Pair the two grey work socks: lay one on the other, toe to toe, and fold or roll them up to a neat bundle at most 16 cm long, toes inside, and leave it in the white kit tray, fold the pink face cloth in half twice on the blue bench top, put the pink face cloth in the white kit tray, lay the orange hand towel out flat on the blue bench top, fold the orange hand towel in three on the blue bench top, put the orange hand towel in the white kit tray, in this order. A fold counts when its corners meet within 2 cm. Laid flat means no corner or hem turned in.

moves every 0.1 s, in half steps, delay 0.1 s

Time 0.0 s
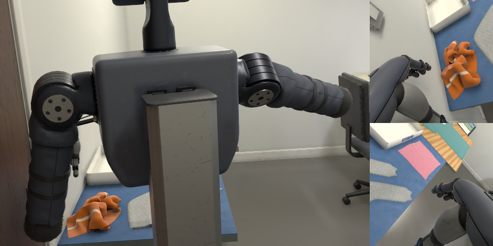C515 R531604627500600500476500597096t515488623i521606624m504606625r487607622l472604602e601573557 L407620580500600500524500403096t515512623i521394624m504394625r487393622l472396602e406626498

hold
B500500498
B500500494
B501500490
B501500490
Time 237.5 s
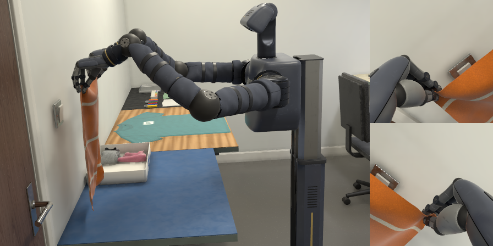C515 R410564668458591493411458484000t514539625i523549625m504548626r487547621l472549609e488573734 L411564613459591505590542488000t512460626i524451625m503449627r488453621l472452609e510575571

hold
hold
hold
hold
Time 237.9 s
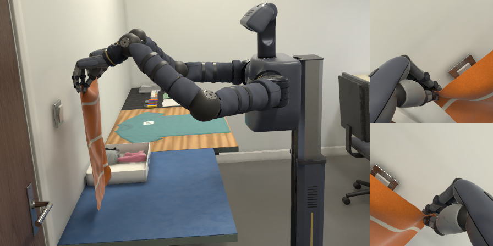C515 R410564668458591493411458484000t514539625i523549625m504548626r487547621l472549609e488573734 L412564613459591505590542488000t512460626i524451625m503449627r488453621l472452609e510575571

hold
hold
hold
hold
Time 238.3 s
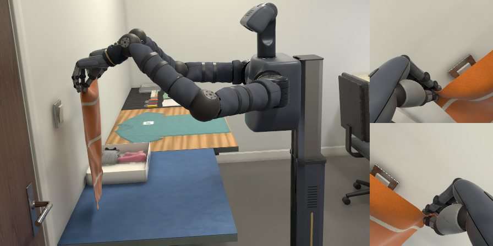C515 R410564668458591493411458484000t514539625i523549625m504548626r487547621l472549609e488573734 L412564613459591505590542488000t512460626i524451625m503449627r488453621l472452609e510575571

hold
hold
hold
hold
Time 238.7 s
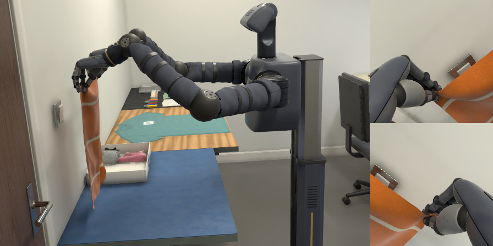C515 R410564668458591493411458484000t514539625i523549625m504548626r487547621l472549609e488573734 L412564613459591505590542488000t512460626i524451625m503449627r488453621l472452609e510575571

hold
hold
hold
hold
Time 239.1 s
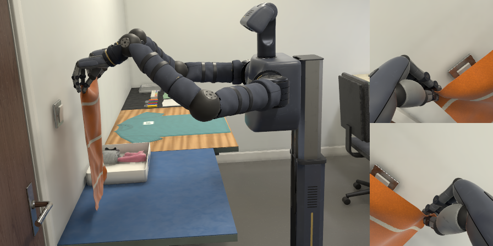C515 R410564668458591493411458484000t514539625i523549625m504548626r487547621l472549609e488573734 L412564613459591505590542488000t512460626i524451625m503449627r488453621l472452609e510575571

hold
hold
hold
hold
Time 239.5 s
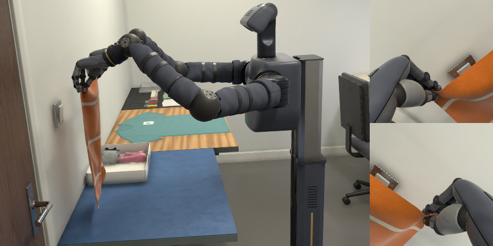C515 R410564668458591493411458484000t514539625i523549625m504548626r487547621l472549609e488573734 L412564613459591505590542488000t512460626i524451625m503449627r488453621l472452609e510575571

hold
hold
hold
hold
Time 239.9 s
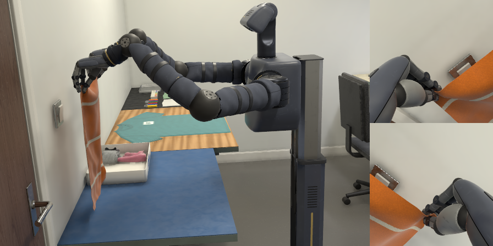C515 R410564668458591493411458484000t514539625i523549625m504548626r487547621l472549609e488573734 L412564613459591505590542488000t512460626i524451625m503449627r488453621l472452609e510575571

hold
hold
hold
hold
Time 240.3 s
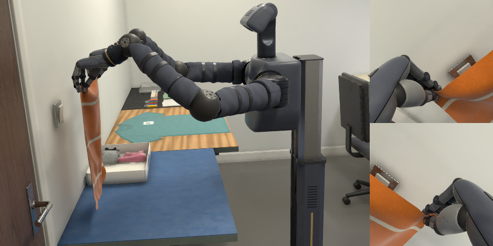C515 R410564668458591493411458484000t514539625i523549625m504548626r487547621l472549609e488573734 L412564613459591505590542488000t512460626i524451625m503449627r488453621l472452609e510575571

hold
hold
hold
hold
hold
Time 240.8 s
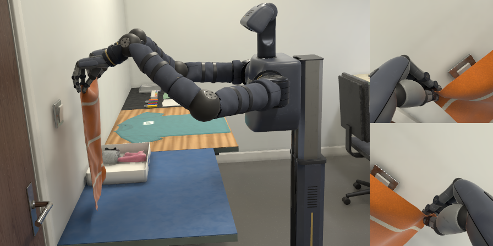C515 R410564668458591493411458484000t514539625i523549625m504548626r487547621l472549609e488573734 L412564613459591505590542488000t512460626i524451625m503449627r488453621l472452609e510575571

hold
hold
R513520501500500496500 L513520501500498496500
R530542501502502489500 L527542502499498490500
R543560502501502487500 L541560501498498487500
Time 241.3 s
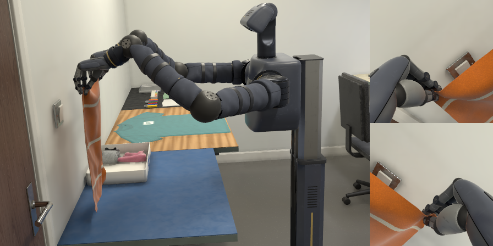C515 R413568668462592494409461484000t514539625i523549625m504548626r487547621l472549609e488576735 L415568613462592505592539489000t512460626i524451625m503449627r488453621l472452609e511576569

R555568502501502487500e499542525 L555570502498500487500e515514483
R566574502503502488500e502546529 L566576502497500489500e542526460
R573576501502500489500e503550527 L573576501498500492500
R575576502502500489500 L575576502501500491500
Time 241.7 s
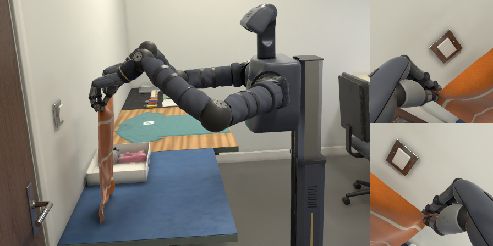C515 R427585668469595495406469485000t514539625i523549625m504548626r487547621l472549609e488587741 L428585614469595503594531489000t512460626i524451625m503449627r488453621l472452609e520582561

R575578502502500489500 L575576502501500491500
R573576501502500489500e508540526 L573576501499500490500
R573576501503500490500e507522532 L572578503499500490500
R575576502502500492500e506510534 L572578503499502490500
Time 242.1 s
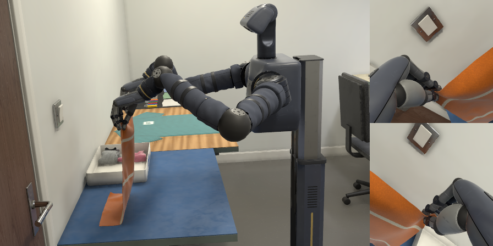C515 R444602669476597496404475484000t514539625i523549625m504549626r487547621l472549609e490595747 L445602614475597502596525489000t512459626i524451625m503448627r488453621l472452609e533587554

R575578502501500491500e508520530 L573576501499502490500
R573576501502500489500e507520523 L573576501501500491500
R573578501502500489500e507518516 L573578501501500491500
R573578501502500492500e509530512 L573578501500500493500
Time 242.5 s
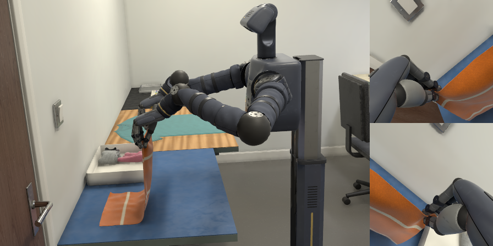C515 R461619669482598497403481484000t514539625i523549625m504549626r487547621l472549609e492599752 L462619614481598502597519489000t512459626i524451625m502448627r488453621l472452609e546588548

R571580502e513544505 L571580502499500495500
R566580502500500500500e518550506 L566580502500500500500
R562580501498500503500e520550505 L559582502500500504500
R557582501499500506500e521550503 L556582500500500507500
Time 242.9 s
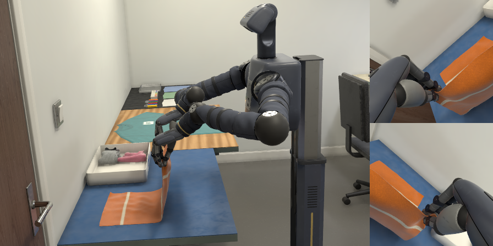C515 R475637669482598496403481484000t514539625i523549625m504549626r487547621l472549609e495610754 L476637615481598502597519489000t512459626i524451625m502448627r488453621l472452609e557587545

R555584502498500511500e522550501 L553584501501500510500
R553584501499500513500 L553584501502500513500
R555584502499500513500e534560497 L556584500501500514500
R559580502498500515500e538562494 L558580499502500517500
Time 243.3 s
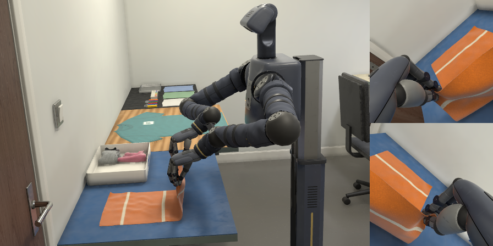C515 R487655670473596496405472485000t514539625i523549625m504549626r487547621l472549609e501622754 L488656615472596503595528489000t512459626i524451625m502448627r488453621l472452609e563588545

R562576501496500519500e536556491 L562576501502500520500
R564570501497500521500e546562490 L563570502503500523500
R566562502496500523500e569578497 L564562501502500524500
R568552503497500521500e580578503 L564552501501502522500
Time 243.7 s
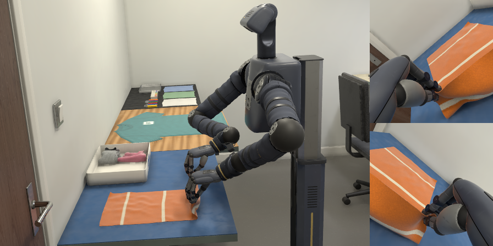C515 R501670670458590493411457486000t514539625i523549625m504548626r487547621l472549609e513636752 L501671615457590504590543490000t512459626i524451625m503448627r488453621l472452609e565595545

R565544503497500517500e580568505 L563542502503502518500
R560532500497500512500e578556506 L560530505502500513500
R555524502499500509500e575548507 L556522503500500507500
R552518503e569538508 L551518500500500504500
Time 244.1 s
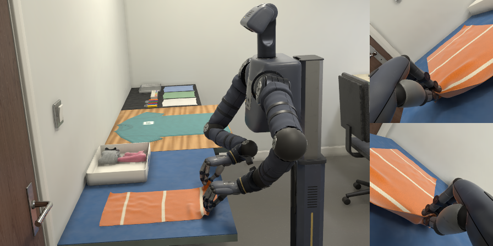C515 R514678670449586492416448486000t514539625i523548625m504548626r487547621l472549609e530650753 L515678616448585506585552490000t512459626i524451625m503448627r488453621l472452609e568601547

R546516501498500503500e559530507 L546514501501500503500
R528508500e533516503 L527508502
Re511504502
hold
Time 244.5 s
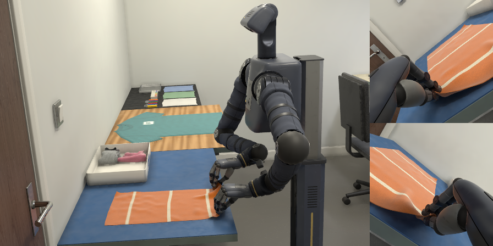C515 R521680670448585491416447487000t514539625i523548625m504548626r487547621l472549609e538654754 L521680616447585506584553490000t512459626i524451625m503448627r488453621l472452609e569603547

hold
hold
hold
Rt503516494i497493497m500496497r500503501l500502500 Lt504479493i496508496m502506496r500498501l500497500
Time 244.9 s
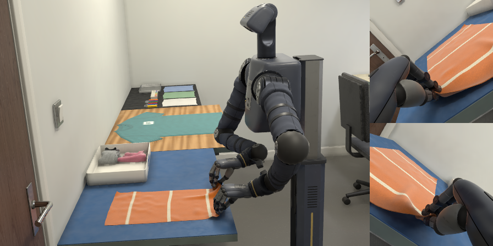C515 R520680670448585491416447487000t514539625i523548625m504548626r487547621l472549609e538653754 L521680616447585506584553490000t512459626i524451625m503448627r488453621l472452609e569603547

Rt502503498i498505501m500507500r500508500l498509501 Lt503495498i498498500m501495499r499489501l498489501
Rt502488500i500519502m500517501r499519502l499521501 Lt503514499i499484500m501487499r499479501l499477501
Rt503483500i500521501m500519500r500520500l500522500 Lt504518499i499483500m501484499r500478500l500477500
Rt502482500i500521498m500514499r501514500 Lt503522498i499479499m501487498l502485499
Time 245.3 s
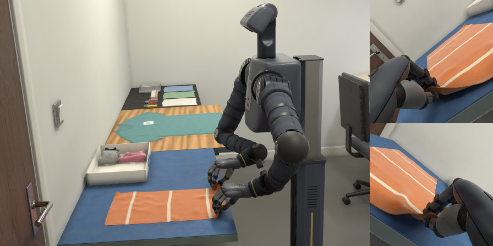C515 R520680670448585491416447487017t515531624i522562627m504562626r487563623l471567610e538653754 L521680616447585506584553490014t515467625i523439626m504437626r487435623l471432610e569603547

Rt500490500i499511498m500510499r501508499l501507499 Lt500512499i498488499m500490499r501492499l502493499
Rr500506499l501503499 Li499495500
hold
hold
